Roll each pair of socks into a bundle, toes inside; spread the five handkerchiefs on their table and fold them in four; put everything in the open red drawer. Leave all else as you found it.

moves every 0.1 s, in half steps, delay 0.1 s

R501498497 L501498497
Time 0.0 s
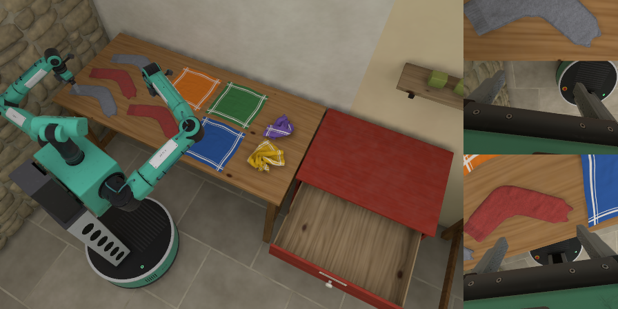C559 R396846542500600500579500439110e447805464 L266850572500600499580499439110e196834526

B504502505
B513508517
B526516532
B537523546
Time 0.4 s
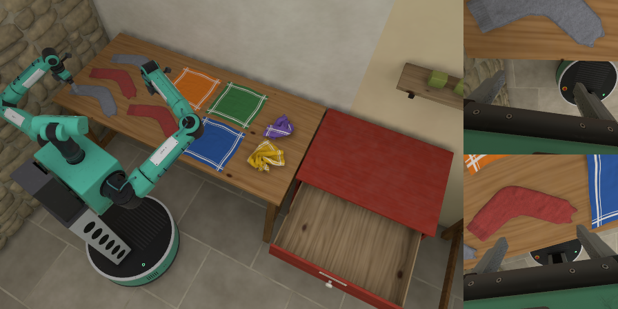C559 R393846547500600501581500442110e446805470 L262849573500600500582500442110e194834526

B544528555
B547531560
B547531560
B542528554
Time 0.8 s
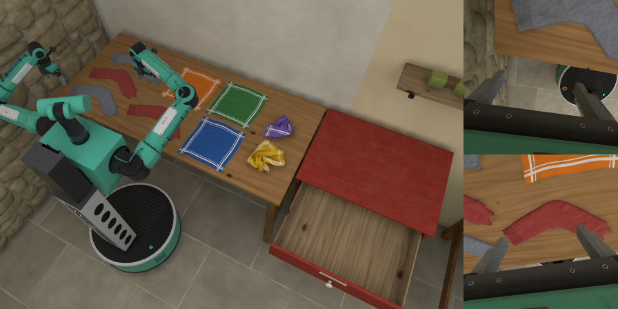C559 R370847583500600500590500456110e437805511 L237850586500600499590499457110e179834527

B534522544
B523514530
L504492491 B511507515
hold
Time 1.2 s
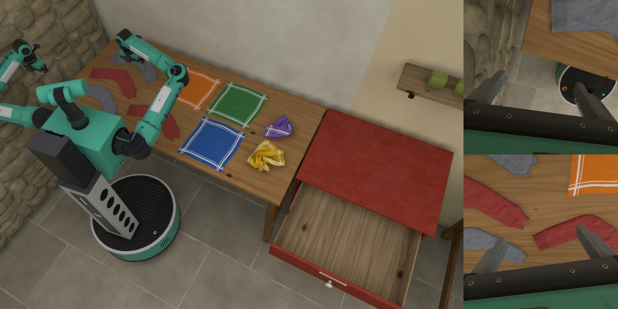C559 R352847604501600500594499467110e426805544 L219850591501600499595499468110e167834525

hold
hold
hold
hold
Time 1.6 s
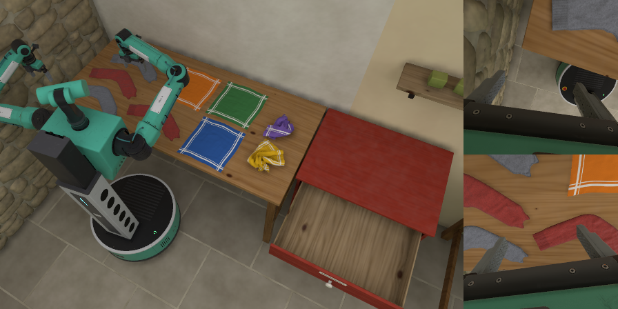C559 R352846603500600500594500467110e425805546 L219850590501600500595499468110e167834524

hold
hold
R491514496500508500494 L521512519500498500494
R481530498500516500488 L537528542500496500488
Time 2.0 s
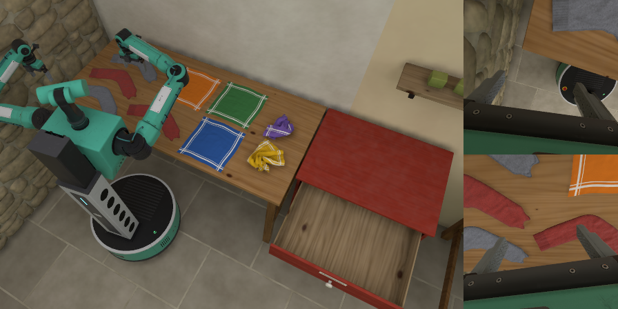C559 R351847603500600500594500466109e424805546 L219850591501600500595499468110e167834525

R478538500500518500500 L543534552500494500500
R479536498500518500494 L543530550500494500494
R477534494500518500500 L544528547502494499500
R479534495500520500494e489510505 L542530548502494499494e519464546
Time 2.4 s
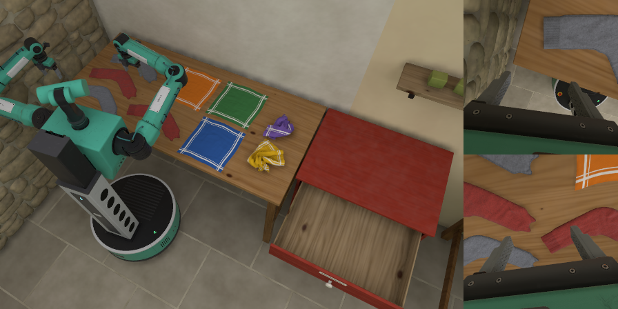C559 R346855603500600500589500454092e422808548 L228858603500600499596499472092e169829534

R479536498501520502500e485516510 L542532548502494499500e524454546
R479536498500518500494e483522511 L543530550502494499494e529448548
R479536498500518500500 L542530548502494499500e533452551
R479532498502518499494 L542530548500494500494e536456553
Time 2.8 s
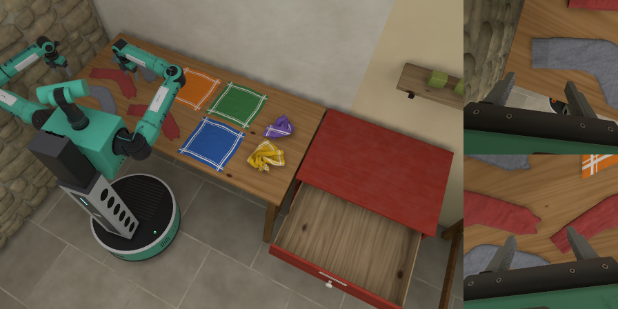C559 R341863603500600500581500441080e419812550 L237865614500600499597499476080e174820544

R478534496500518500500 L544530547500494500500e542454555
R478536496501518502494 L545532549502494499494e546454555
R479536498501520502500 L543530550502494499500e547458552
R479534498500518500494 L544532547502494499494e555456555
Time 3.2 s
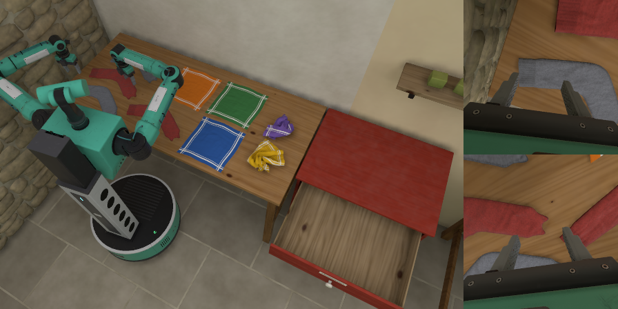C559 R336872603500600500572500430068e415815552 L246873626500600499598500481068e183810555

R477534498500518500500 L544532547502494499500e560458555
R479536498500518500494 L542532548502494499494e566460554
R478536496500518500500 L543530550500496500500e570468554
R479534498502520499494 L543530550500496500494e575472554
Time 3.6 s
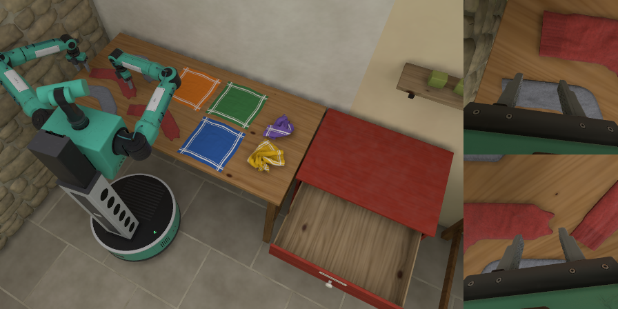C559 R331880603500600500561499421056e411819554 L256881637500600500599500486056e195800567

R479534498502520499500 L544532547502494499500e571486551
R480532497501516502500 L541528544503494501500
R489518497501510502500 L524516526
R496504497
